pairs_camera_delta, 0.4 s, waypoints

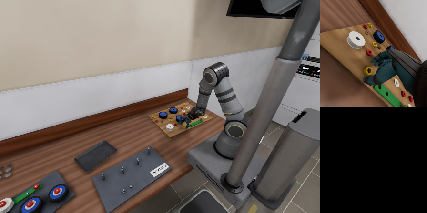R 175 140 1103, -3 86 52, -58 -43 69, 46, tips 13 11 104, 18 69 105, 4 68 105. Base. Camera 1540, 3 -86 -51

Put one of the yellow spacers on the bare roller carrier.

position x=+1 y=+12 z=+8 rotation rx=+0.0 ry=+0.0 rz=+0.0 grip=+1 thumb thumb_x=+0 thumb_y=+0 thumb_z=+0 index index_x=+0 index_y=+0 index_z=+0 middle middle_x=+0 middle_y=+0 middle_z=+0 | base forward=+0 left=+0 turn_left=+0.0
